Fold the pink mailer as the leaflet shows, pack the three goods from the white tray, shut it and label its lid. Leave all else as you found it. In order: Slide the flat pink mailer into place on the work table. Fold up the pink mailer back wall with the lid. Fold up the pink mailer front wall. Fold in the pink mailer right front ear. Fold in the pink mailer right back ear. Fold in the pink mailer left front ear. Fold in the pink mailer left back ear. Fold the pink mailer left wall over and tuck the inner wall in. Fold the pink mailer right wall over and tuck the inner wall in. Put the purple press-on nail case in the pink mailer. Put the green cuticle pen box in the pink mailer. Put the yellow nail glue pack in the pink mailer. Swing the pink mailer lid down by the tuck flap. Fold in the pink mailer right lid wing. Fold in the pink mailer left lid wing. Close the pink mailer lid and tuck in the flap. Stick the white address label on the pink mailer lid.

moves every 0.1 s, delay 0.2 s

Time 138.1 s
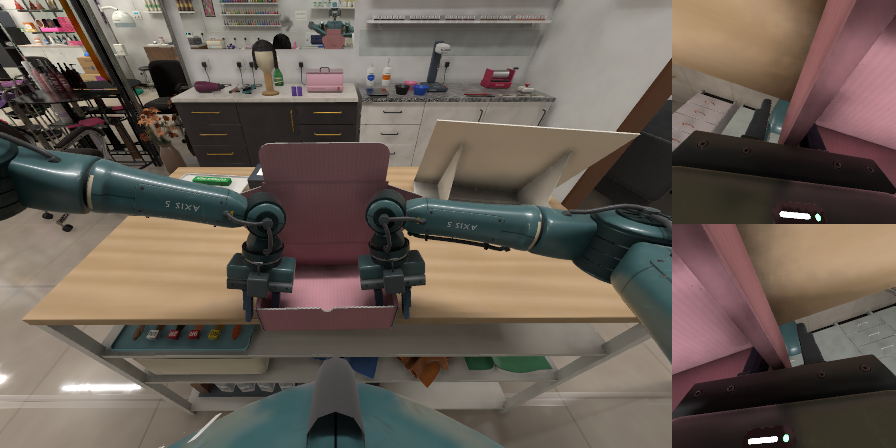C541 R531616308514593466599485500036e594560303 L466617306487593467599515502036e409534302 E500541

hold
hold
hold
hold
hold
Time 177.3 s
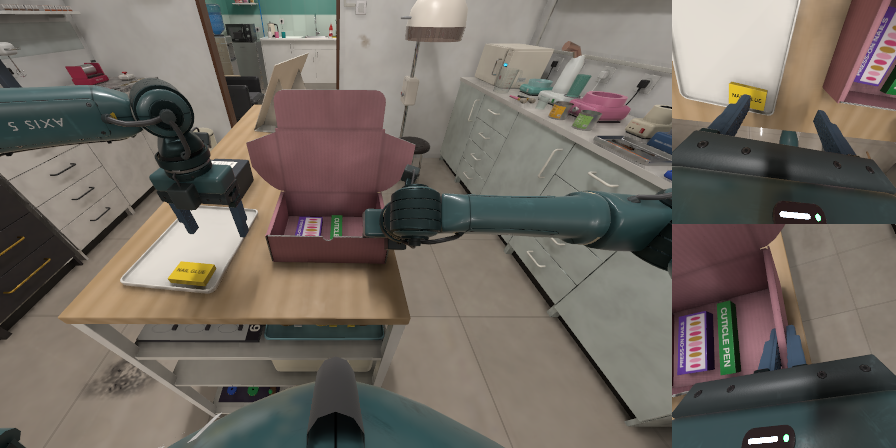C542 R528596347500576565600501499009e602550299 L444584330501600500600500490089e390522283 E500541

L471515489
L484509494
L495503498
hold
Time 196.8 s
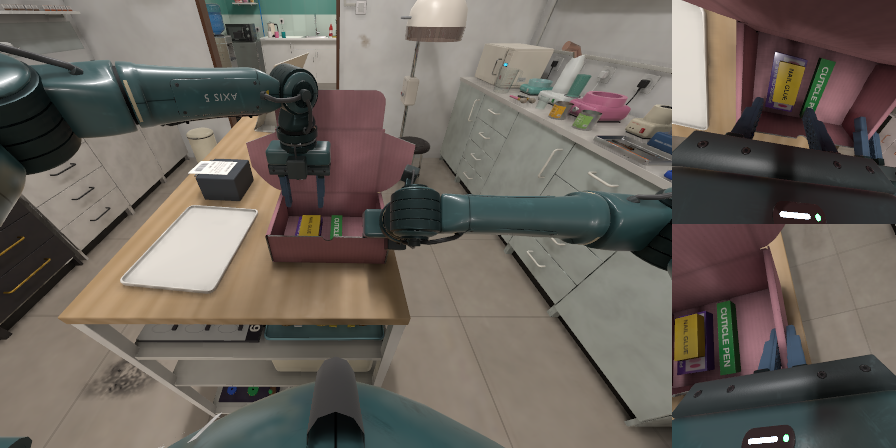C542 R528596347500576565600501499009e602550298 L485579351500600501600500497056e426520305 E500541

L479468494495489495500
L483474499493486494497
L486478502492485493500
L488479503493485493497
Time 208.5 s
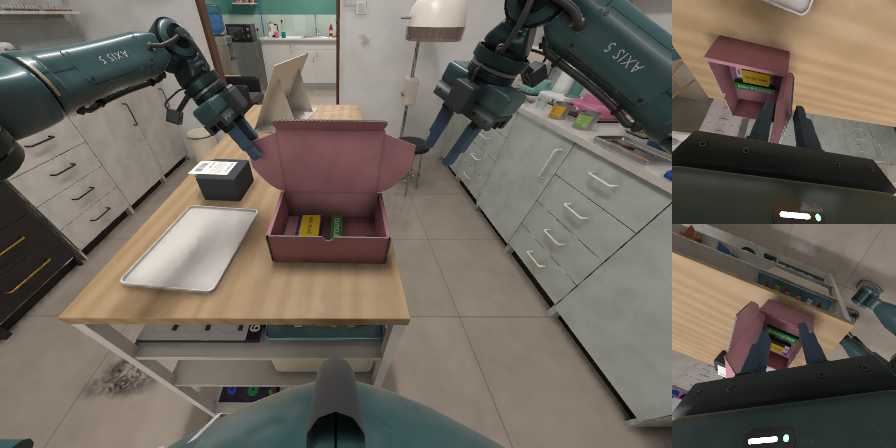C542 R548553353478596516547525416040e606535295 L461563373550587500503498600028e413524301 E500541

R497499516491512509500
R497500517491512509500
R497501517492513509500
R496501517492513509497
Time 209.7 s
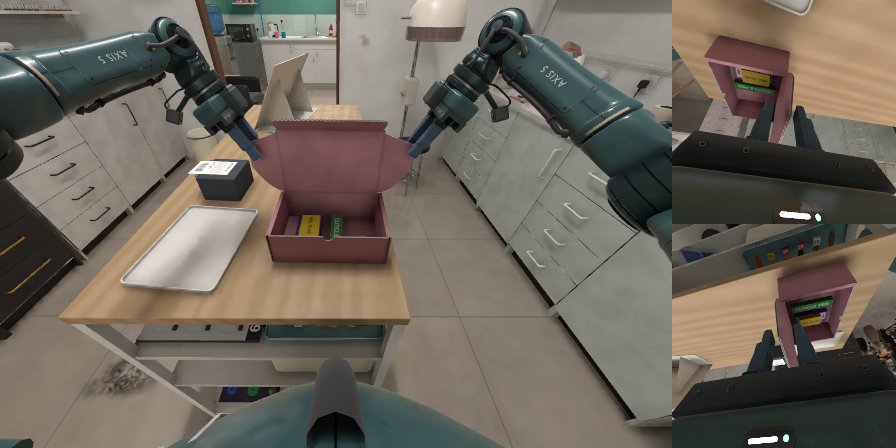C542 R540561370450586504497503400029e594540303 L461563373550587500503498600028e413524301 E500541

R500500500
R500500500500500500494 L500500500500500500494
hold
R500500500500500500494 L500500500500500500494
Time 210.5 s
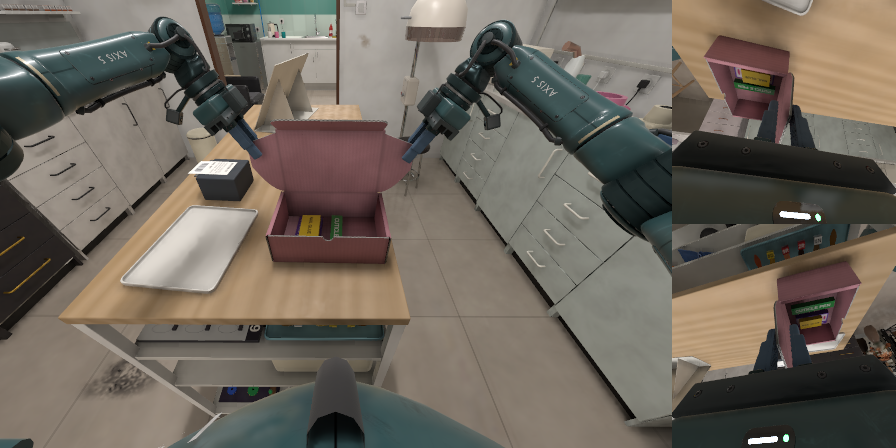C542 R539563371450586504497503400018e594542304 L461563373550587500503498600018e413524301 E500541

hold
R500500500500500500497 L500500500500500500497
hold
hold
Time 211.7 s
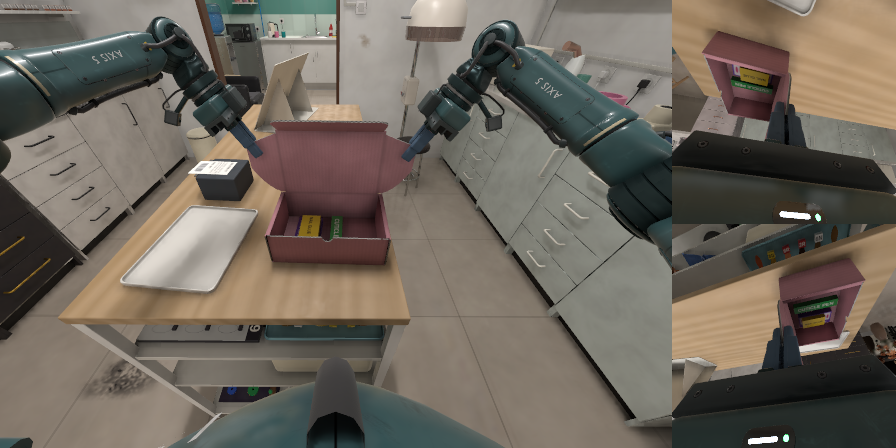C542 R539563370450586508490503401003e595542303 L461563372550587504496498600002e411524300 E500541

R498500494499517501500 L501500494500483499500
R498500494499517501500 L502500493500483499500
R497499494500517500500 L502500494500483499500
R497499494500517500500 L502500494500483499500
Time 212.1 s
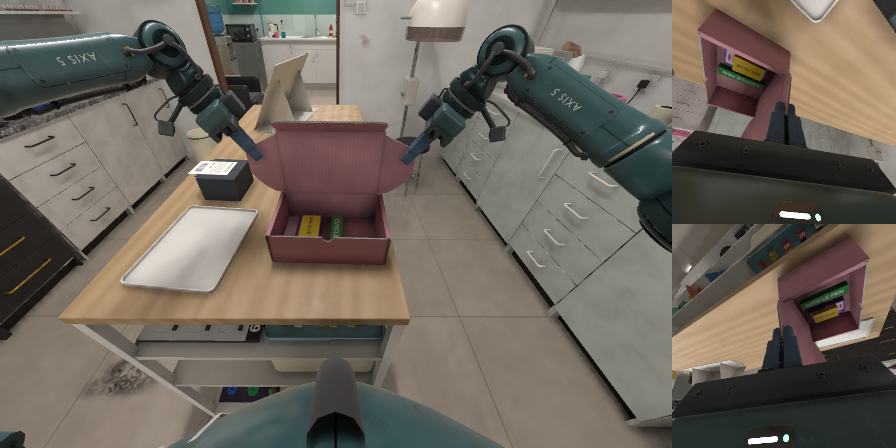C542 R538563367453586520465503406003e602544299 L461564369548586517470497595003e402520294 E500541

R497500495499518501500 L503499495500483500500
R497500495499518501500 L503499495500483500500
R496500495500517500500 L503500495500483499500
R496500495500517500500 L503500495500483499500
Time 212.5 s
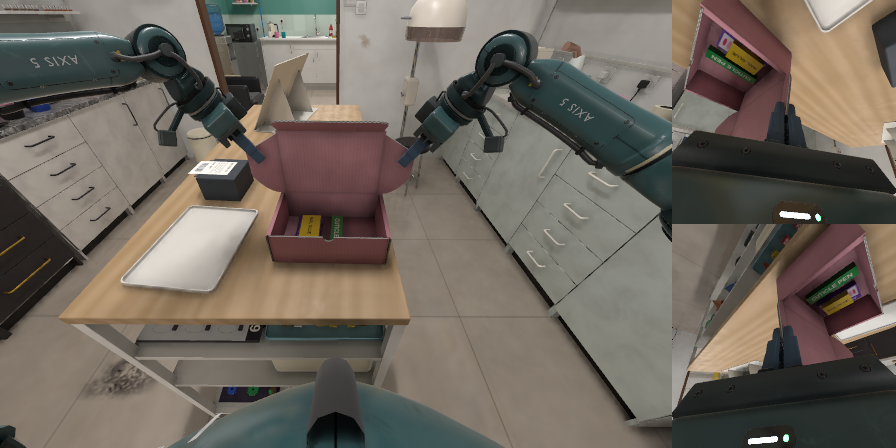C542 R537563365459585532442502419003e606544296 L463564367542586529447498585003e398516289 E500541

R496500495500517501500 L504500495501483499500
R496500495501517501500e500493499 L505500494502483500500e505482492
R495501494502518501500 L505501494503482499500
R494501493503518501500 L505501493503482499500e505486494
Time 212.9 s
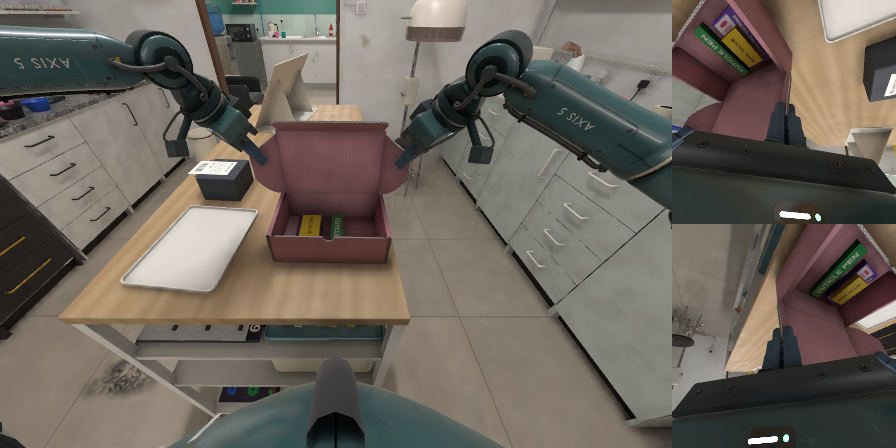C542 R535563362468585542423502436003e607543295 L465564364535585540427498568003e398511285 E500541

R494501494503517501500 L505502494503483499500e503492497
R494502495504517501500 L505503494504483498500e503495500
R494502495504517502500 L505503494504483498500e504497502
R494502495504517502500 L506502495504483498500e508495503
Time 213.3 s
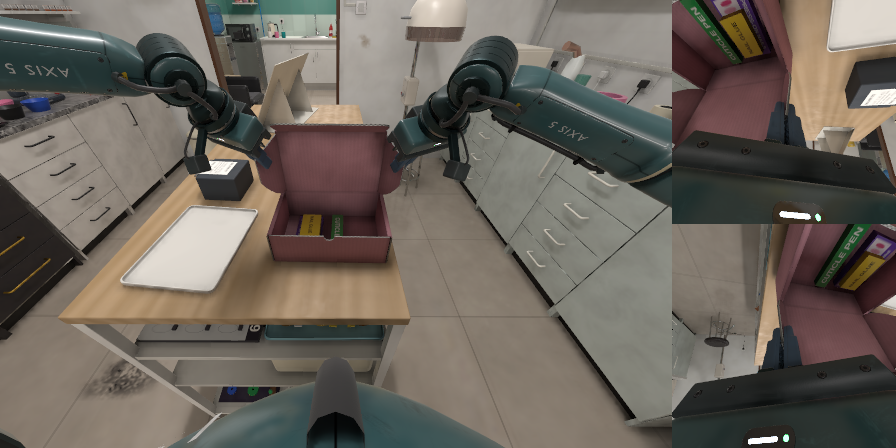C542 R532564360479582554409504459003e607541295 L467564362524582552412496547003e400505283 E500541

R494502495504518502500 L506503495504482497500e510496505
R494502496504517503500 L506503496504483497500e510499507
R494502496503517503500 L506503496503483497500e512499508
R494502496504517503500 L506503496504483497500e515496508
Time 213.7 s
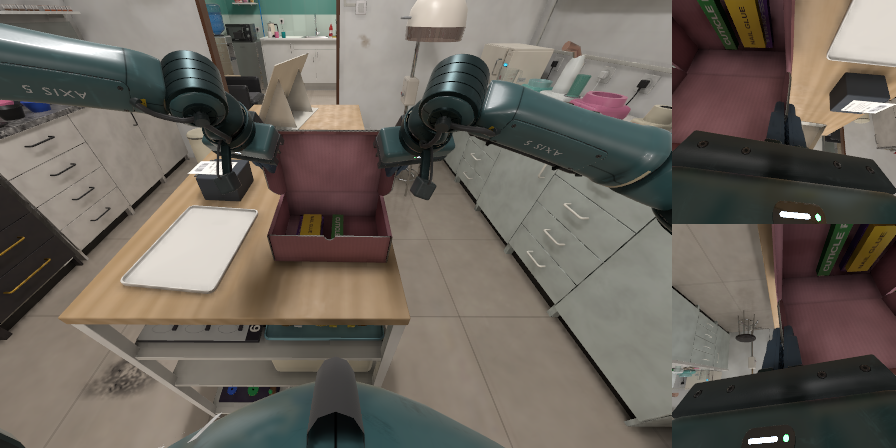C542 R529565357492577563401503484003e603540298 L469565359512578562403497522003e403503284 E500541

R494502497504517504500 L506503496504483496500e517494508
R494503497505516504500 L506504496505484496500
R496506494510510502500 L503507494509490498500
R499509490514504500500 L500511490514496499500
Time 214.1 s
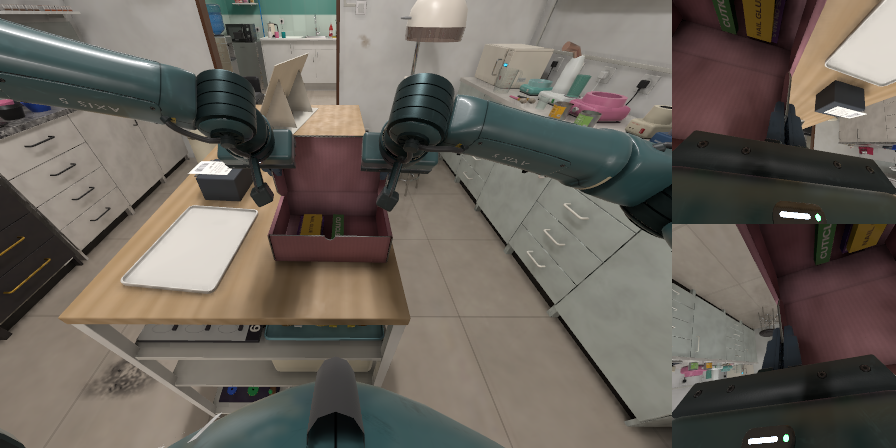C542 R527566356505573568400498509003e597540302 L472566358499573568400502497003e409502287 E500541

R500511489517501499500 L499513489517499500500
R500511490517500499500 L498514490517499500500
R501512490517499499500e503506498 L498515490516500501500e506511511
R501512491516499499500e502498499 L498515491516501501500e508513513
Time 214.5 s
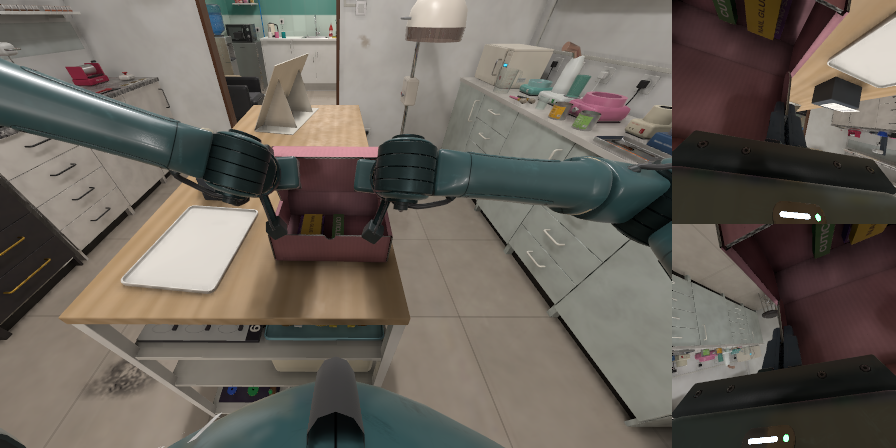C542 R526570352509556582401495514003e596544303 L473570354497556583400505493003e411503290 E500541

R501509493513498498500e500493500 L498512493513502502500e507513512
R500507496510497497500e499488500 L497510496509502503500e505511509
R499507496509496497500e492468502 L497510497508503503500e506509508
R500506496508496498500e482450503 L497509497507503503500e512501506
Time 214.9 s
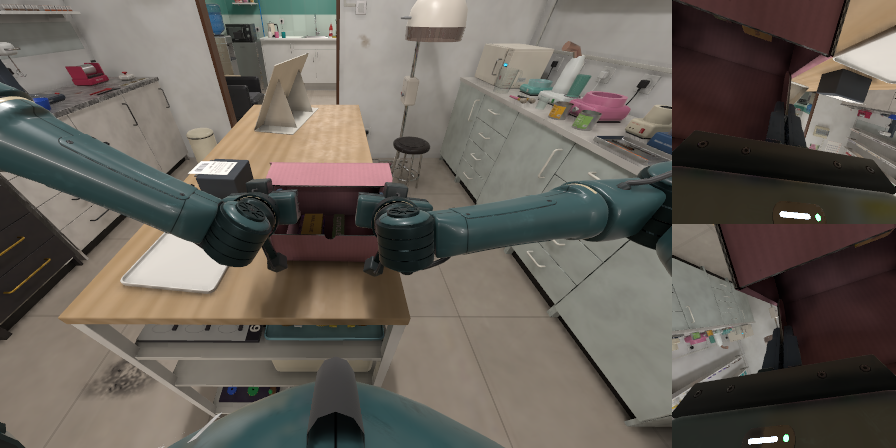C542 R526575348507537593401495510003e597544302 L473575350499537593400505497003e413508294 E500541

R500503498504498499500e485463501 L498505498504501503500e512497504
Le506498501
R500500500500500500500
hold
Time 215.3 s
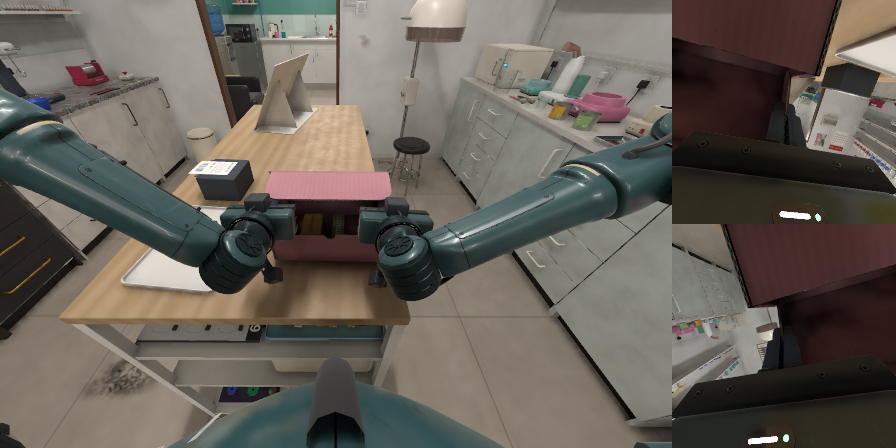C542 R527577348505528596400498506003e592529303 L472577349502528596400503501003e417510297 E500541

R500499499 L499502500500500501519
hold
hold
L500500501500499500500
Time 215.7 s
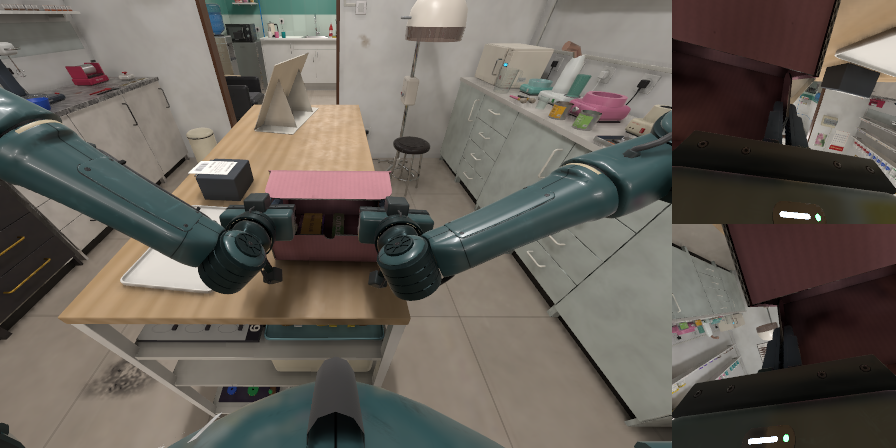C542 R527577347505528596400498506003e591528303 L472577349502528596400502501010e417509297 E500541

L500499498499499500500
L500497488495500501500
L498495478490501502495e487490488
L490496477485500502500e469496481
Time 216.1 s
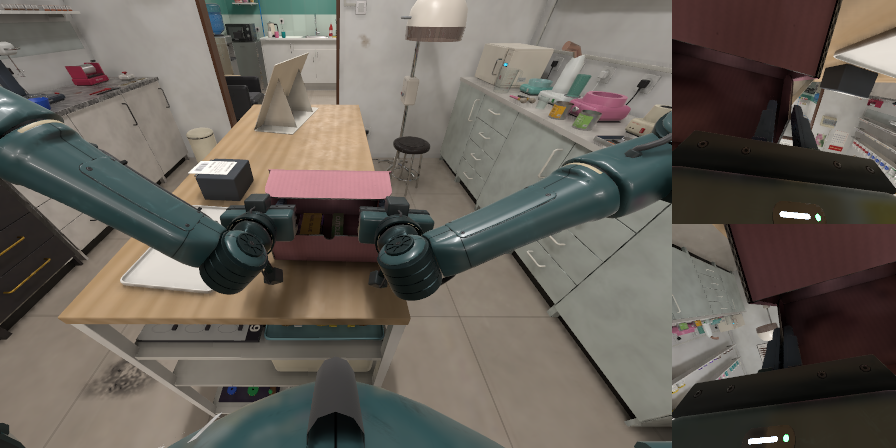C542 R527577347505529596400498505003e592528303 L472577348501530595400502500022e417509297 E500541

L481497482483500502500e455504474
L478496488483503502500e453505468
L480493492484506503500e458504466
L489488495487509506500e470503472
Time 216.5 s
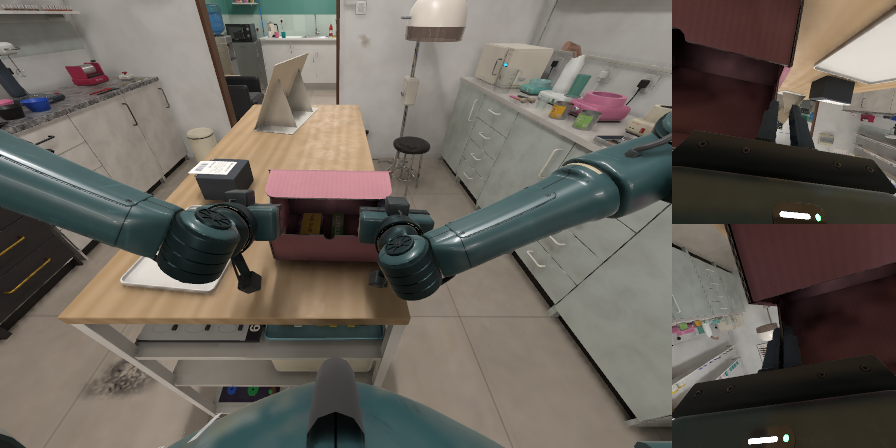C542 R527577347505529596400498505003e592528303 L466575339501550587400499502017e405508289 E500541

L497485498489512507506e480502478
L501483499491514508500
L503482499493515508508
L504482499493515508500
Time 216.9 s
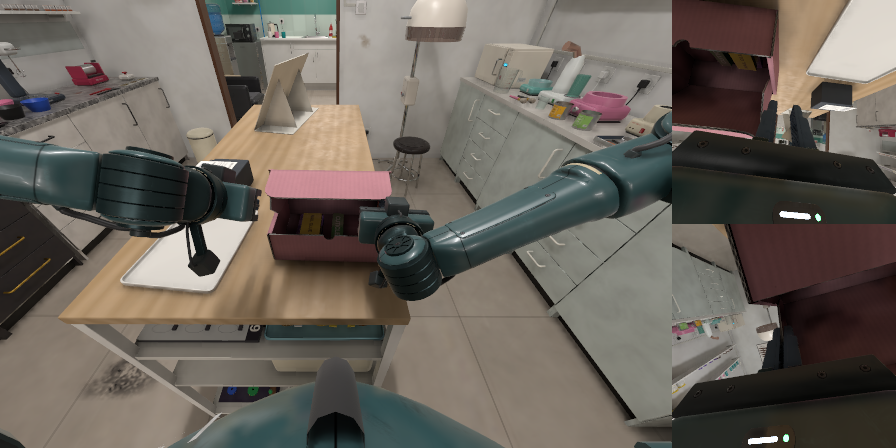C542 R527577347505529596400498505003e592529303 L462570337508566575402492518023e391509276 E500541

L503483499493515508504
L503483499493515508500
L502483498492515508504
L503483498492515509500
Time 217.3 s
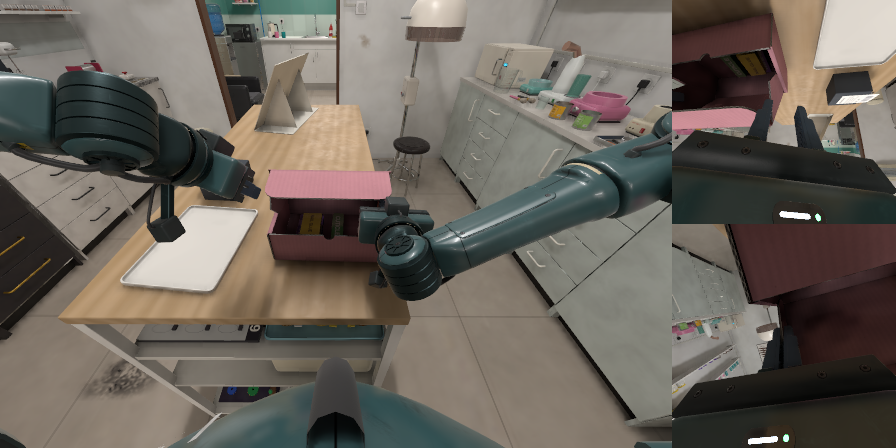C542 R527577347505528596400498505003e592529303 L464562337516575565410484541032e389506270 E500541

L503484498493515509504
L506486499493515508500
L508488500492515508504e512491507
L512492501492515508500
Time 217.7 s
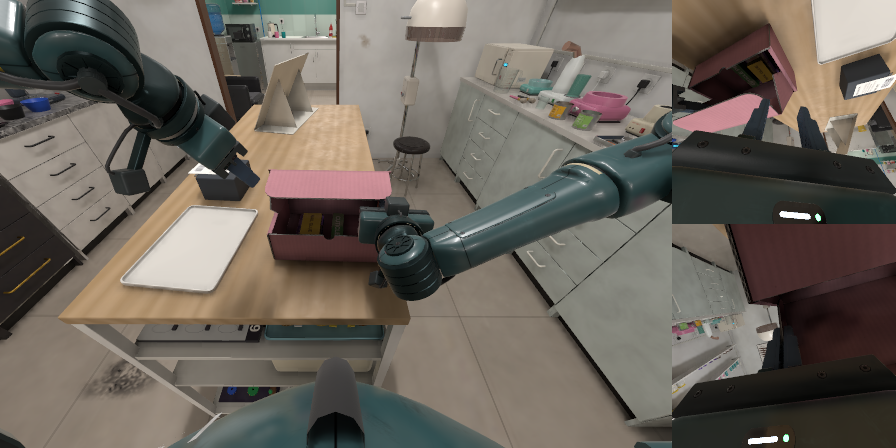C542 R527577347505529596400498505003e592529303 L465555336519583552424479562040e390503269 E500541

L515496502493515508504
L518500503493515508500
L520501503493515508503
L520501503493514508500
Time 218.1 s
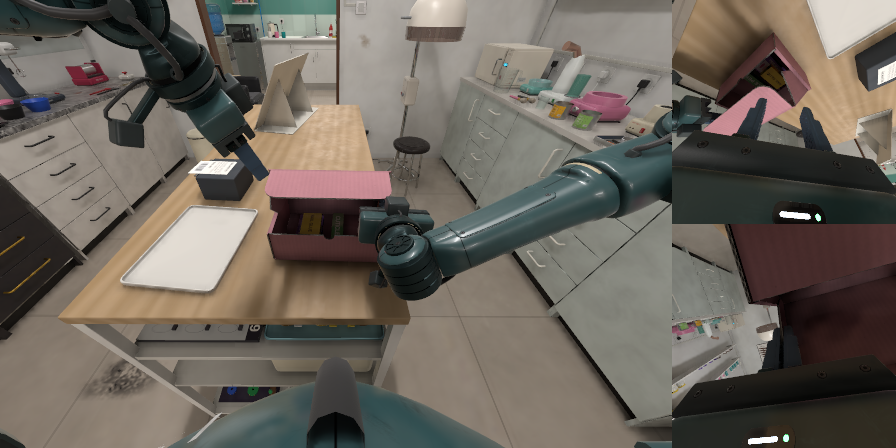C542 R527577347505529596400498505003e592528303 L471552337519591537443479580048e396500274 E500541

L520501503493514508504
L520501504493515508500
L520500504493515508504
L520501504493514508500
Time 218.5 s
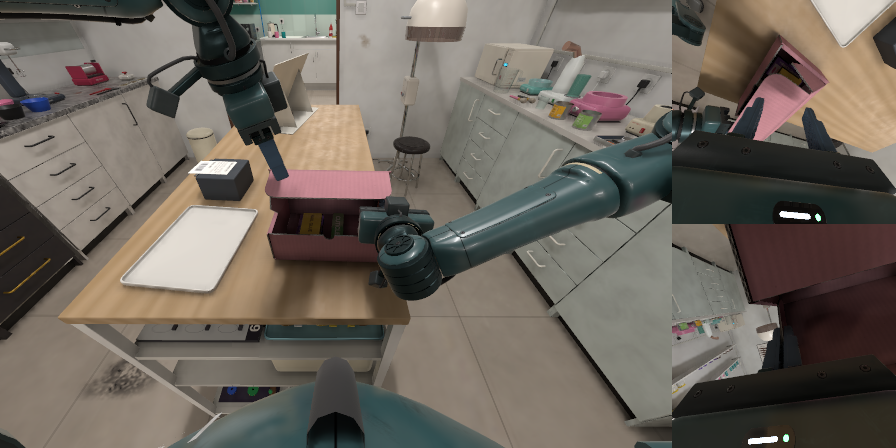C542 R527577347505529596400498505003e592528303 L479552338514596523465483592055e408498284 E500541

L520501504494514508503
L522501504493515508500
L524502503493514507500
L527505502496509505500e535502510
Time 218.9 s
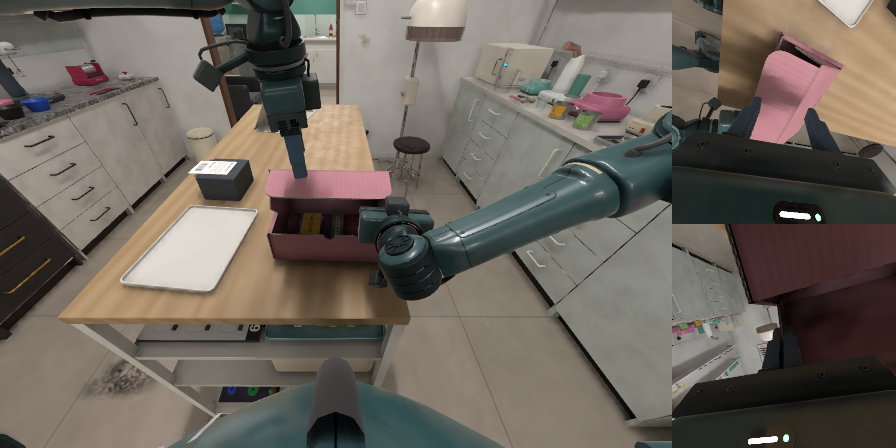C542 R527577347505529596400498505003e592528303 L488552340505599510489491599062e421499292 E500541

L528508501499504502500e530501507
L518506500500502501500
L506502501
hold
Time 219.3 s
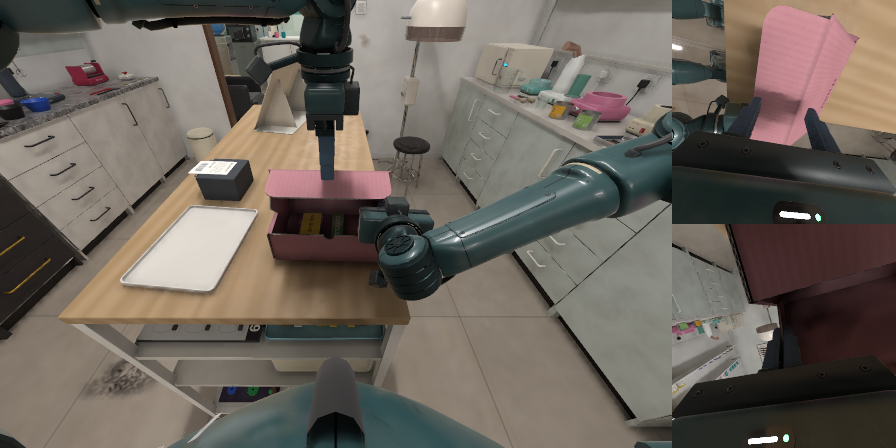C542 R527577347505529596400498505003e591528303 L500555341500600504501496600062e437500297 E500541

hold
L499506501498500500500
R500500500500500500519 L498512502495501500500
L498515502494502500500
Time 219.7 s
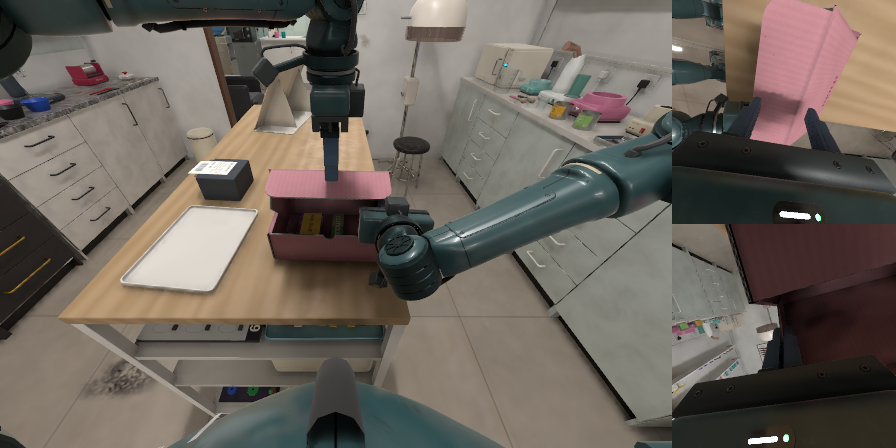C542 R527577347505529596400498506003e591529303 L500555341500600504502496600062e438501297 E500541

R500499498 L498513502495502500500
R500497488496499500500 L499510502497501500503
R503495480490499499495 L499506502499500500503
R512494479485499499500
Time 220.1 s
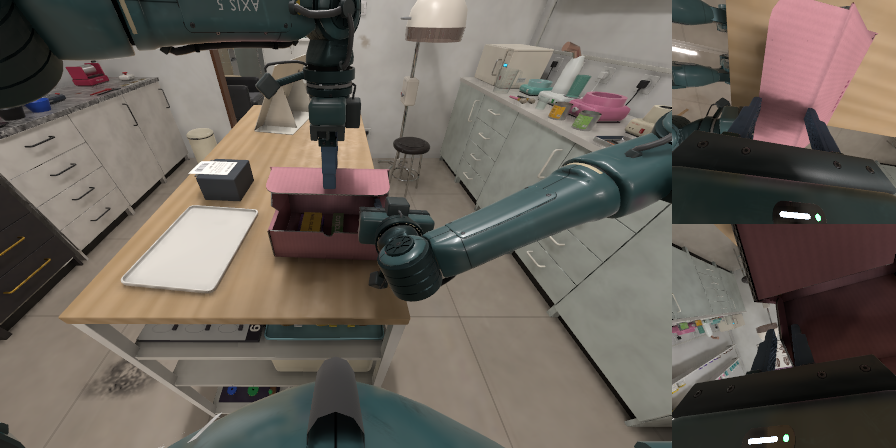C541 R527577346505530595400498505022e592528303 L500560342500600496504504600061e439505300 E500541

R521497483483499499494e533484477
R525500490485496500500
R523501495487491500505
R515501499493486500500
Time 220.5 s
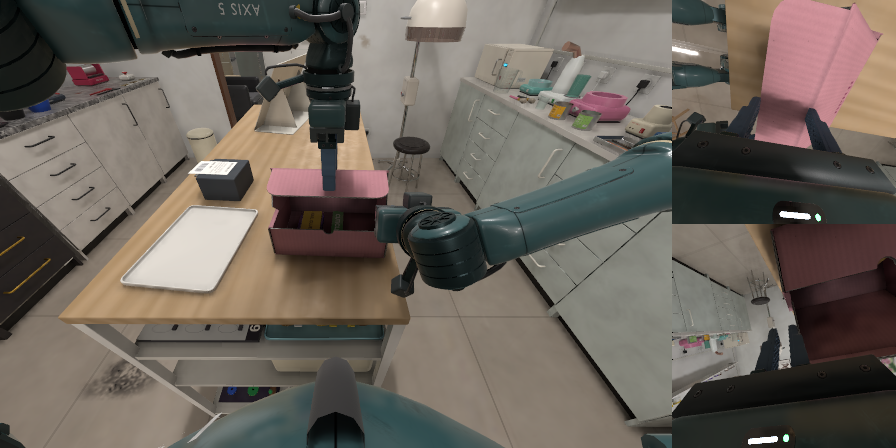C542 R533575338503550587400500503015e600523297 L500560342500600496504504600064e439505300 E500541

R508501503499483501508
R505502505501482501500
R504502505502481501504e525510468
R504502505502481501500e520510470
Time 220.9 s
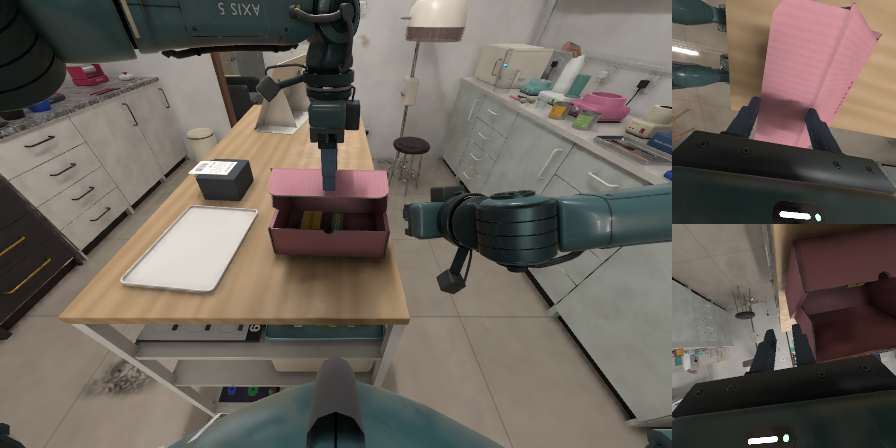C542 R539575338484556581402499482024e618525281 L500560342500600496504504600064e439505300 E500541

R503502505502482500505
R503503504502481500500e515515476
R503503504502481501504
R504503504502482501500
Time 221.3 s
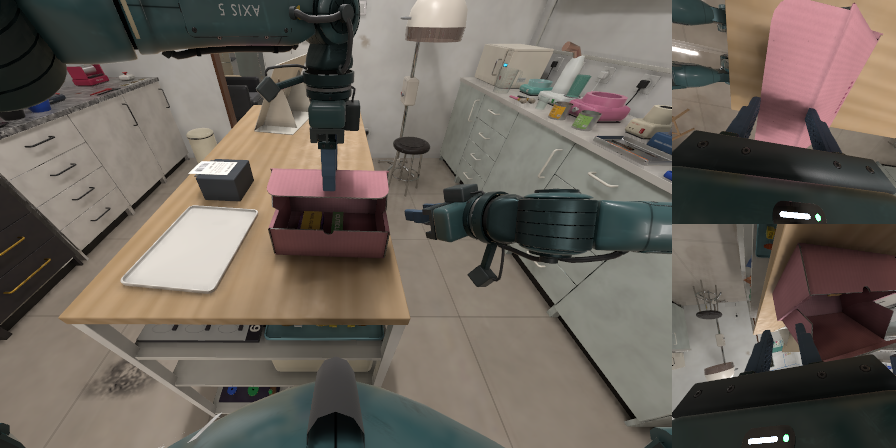C542 R541577340462554575411499455033e628530269 L500560342500600496504504600064e439505300 E500541

R502501504502482501503e505501488
R501501504502484501500e501498495
R500501504502487500500e500497499
R499501504501488500500e499500503
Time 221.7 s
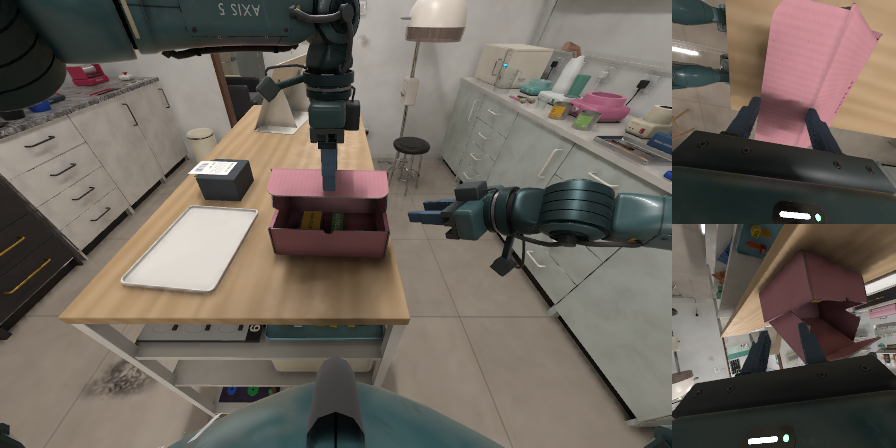C542 R542577341441551563426499432040e632533261 L500560342500600496504504600064e439505300 E500541

R498502505501488501500e499506505
R497502506501487501500e499514507
R496503507501486501503
R495503508501484501500
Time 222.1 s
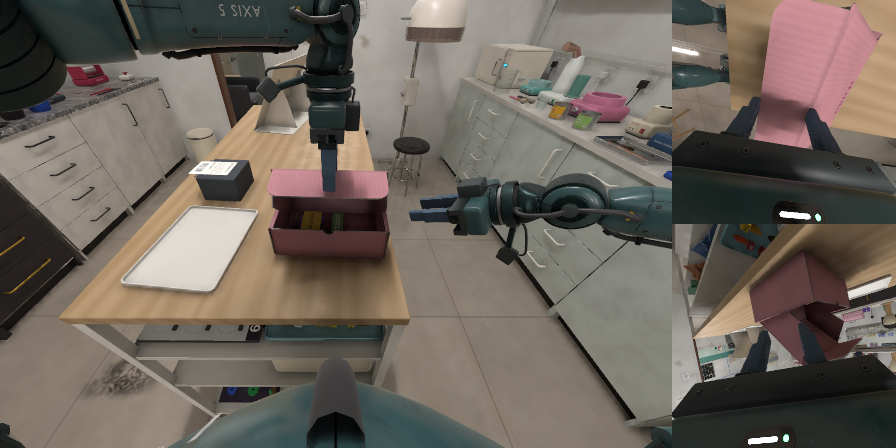C542 R542578344430549553440500420040e631534262 L500560342500600496504504600064e439505300 E500541

R493502509501482502500
R493502509501482502500
R493503510501481502500
R494502510501481503500
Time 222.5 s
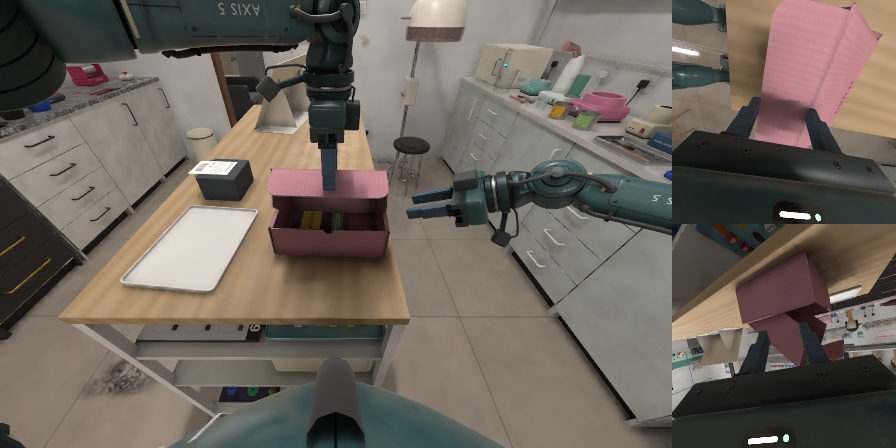C542 R539579347418547534461499408043e629541268 L500560342500600496504504600064e439505300 E500541

R494502510501482504500
R492504508502485508500
R491505506502489512500
R491504504502494516500
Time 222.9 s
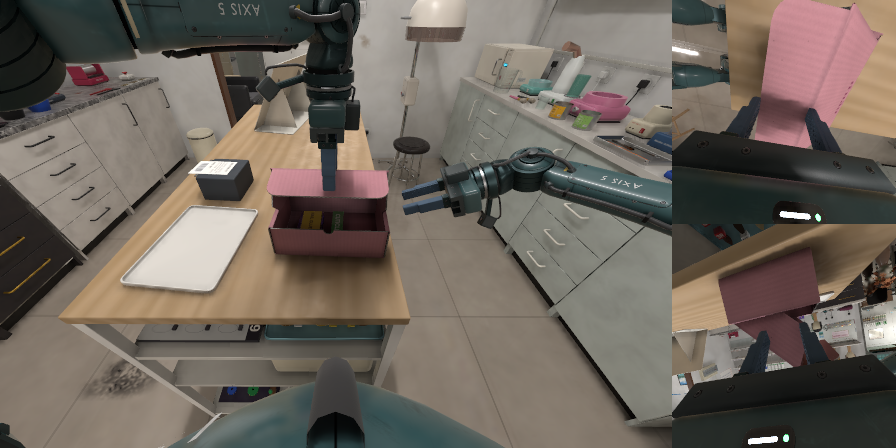C542 R537579352409541511488500401043e623547279 L500560342500600496504504600064e439505300 E500541

R491503502501498517500
R493503501501500516500
R495503501501500513500
R497502501500500507500
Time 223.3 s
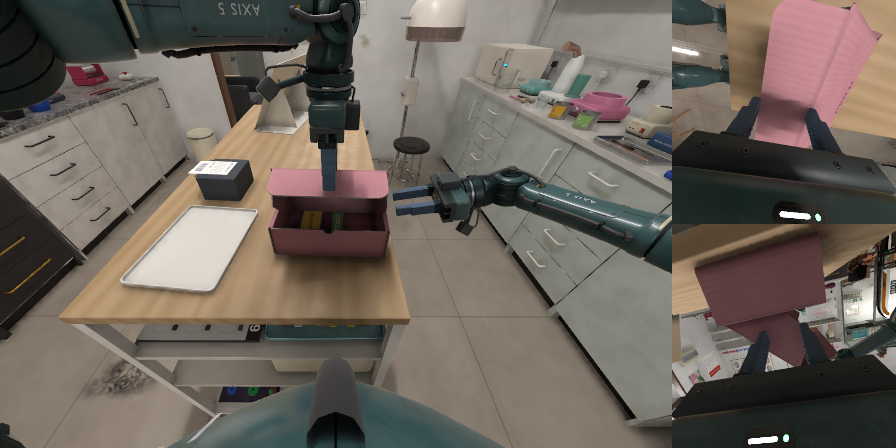C542 R533581353402518504496500400043e618557283 L500560342500600496504504600064e439505300 E500541

hold
R500500500
R500500500500500500500
hold
R498501503
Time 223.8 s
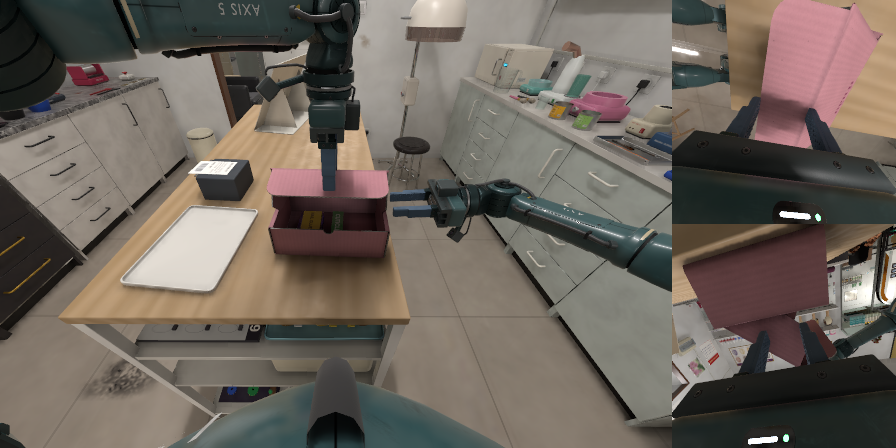C542 R532581353400509504496500400043e617562284 L500560342500600496504504600064e439505300 E500541

R495503507
R494506508
R495509507
R498510505500501500500
